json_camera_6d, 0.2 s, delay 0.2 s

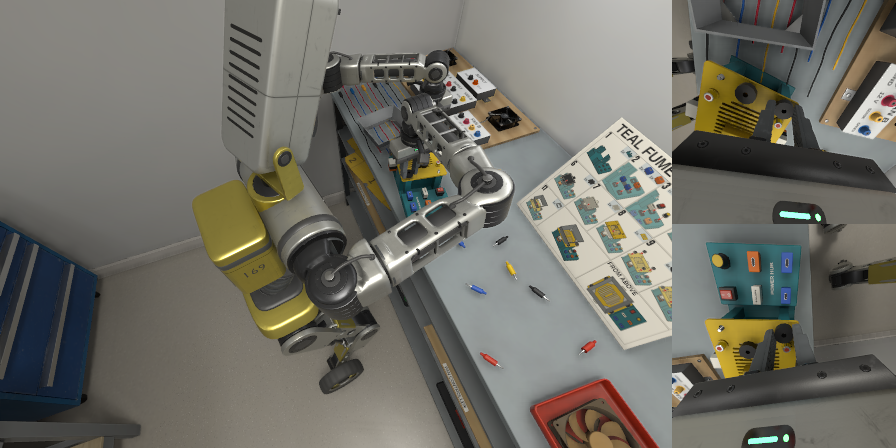R 209 -150 897, 10 55 83, -93 35 -12, 24. L 279 -290 979, 10 54 83, 93 -35 11, 24. Base. Camera 1640, -10 -55 -83
{"right": {"position": [0.209, -0.150, 0.897], "rotation": [0.355, 0.761, -0.542, -0.929, 0.351, -0.116], "gripper": 0.024}, "left": {"position": [0.279, -0.290, 0.979], "rotation": [-0.352, -0.763, 0.542, 0.930, -0.350, 0.112], "gripper": 0.024}, "base": [0.000, 0.000, 0.000]}

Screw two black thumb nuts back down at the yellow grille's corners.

{"right": {"position": [0.209, -0.150, 0.897], "rotation": [-0.442, 0.775, -0.452, -0.891, -0.321, 0.321], "gripper": 0.039}, "left": {"position": [0.279, -0.290, 0.979], "rotation": [0.447, -0.773, 0.450, 0.888, 0.324, -0.327], "gripper": 0.039}, "base": [0.000, 0.000, 0.000]}
